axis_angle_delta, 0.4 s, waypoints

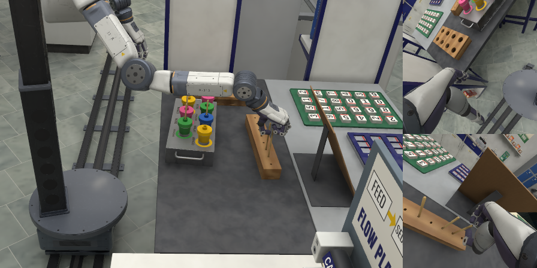R 611 -607 136, 7 -2 -100, 96 -26 7, 7, tips 18 31 107, 18 63 108, 6 44 74, -10 40 66, -21 39 59. L 267 82 130, -23 18 -96, -78 55 29, 96, tips 15 12 123, 21 -106 124, 4 -106 125, -13 -107 122, -28 -104 102. Base. Camera -28 -1654 953, 29 77 -57, 95 -30 7

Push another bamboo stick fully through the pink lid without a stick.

right position: 0.0 0.0 -0.1; gripper: 0.0; thumb: 0.0 0.5 0.0; index: 0.0 -0.5 0.0; middle: 0.0 0.0 0.0; ring: 0.0 0.0 0.0; little: 0.0 0.0 0.0
left position: 0.0 0.0 0.0
base: 0.0 0.0 0.0
